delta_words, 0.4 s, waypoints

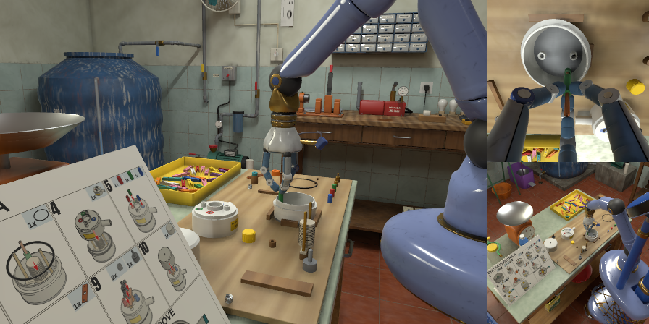R 95 274 845, 0 100 2, -76 1 -65, 6, tips 0 -12 146, 10 5 146, -10 5 146. Base. Camera 371, 0 25 97, 100 -1 0

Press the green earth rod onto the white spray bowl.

R down 13 tipaway 0 close 6t500510495i486492492m514492491 B500500500
